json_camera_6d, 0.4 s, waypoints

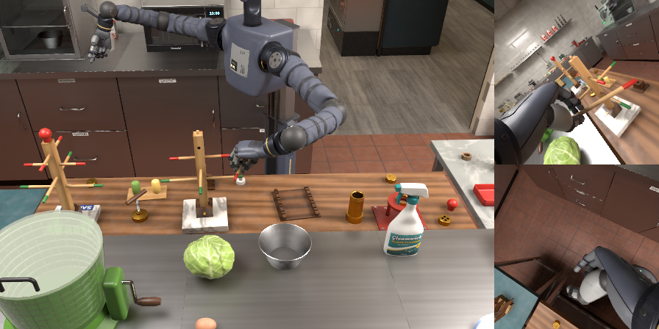R -684 -467 2030, -34 92 -20, -14 16 98, 18, tips 15 23 124, 15 70 125, 7 43 74, -10 40 66, -21 39 59. L -20 10 1444, -31 70 64, 90 43 -3, 6, tips 15 -36 125, 23 -57 125, 6 -57 126, -10 -42 59, -22 -41 53. Base. Camera 1127, -2 -82 -57
{"right": {"position": [-0.684, -0.467, 2.030], "rotation": [-0.930, -0.360, -0.075, -0.143, 0.164, 0.976], "gripper": 0.018, "thumb": [0.015, 0.023, 0.124], "index": [0.015, 0.070, 0.125], "middle": [0.007, 0.043, 0.074], "ring": [-0.010, 0.040, 0.066], "little": [-0.021, 0.039, 0.059]}, "left": {"position": [-0.020, 0.010, 1.444], "rotation": [0.302, -0.565, 0.768, 0.900, 0.434, -0.035], "gripper": 0.006, "thumb": [0.015, -0.036, 0.125], "index": [0.023, -0.057, 0.125], "middle": [0.006, -0.057, 0.126], "ring": [-0.010, -0.042, 0.059], "little": [-0.022, -0.041, 0.053]}, "base": [0.000, 0.000, 0.000]}

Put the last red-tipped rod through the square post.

{"right": {"position": [-0.684, -0.467, 2.030], "rotation": [-0.930, -0.360, -0.075, -0.142, 0.165, 0.976], "gripper": 0.018, "thumb": [0.015, 0.024, 0.124], "index": [0.015, 0.069, 0.125], "middle": [0.007, 0.043, 0.074], "ring": [-0.010, 0.040, 0.066], "little": [-0.021, 0.039, 0.059]}, "left": {"position": [-0.095, 0.012, 1.357], "rotation": [-0.018, -0.595, 0.803, 0.898, 0.344, 0.275], "gripper": 0.000, "thumb": [0.016, -0.044, 0.123], "index": [0.023, -0.055, 0.125], "middle": [0.007, -0.053, 0.124], "ring": [-0.011, -0.042, 0.059], "little": [-0.021, -0.041, 0.053]}, "base": [0.000, 0.000, 0.000]}
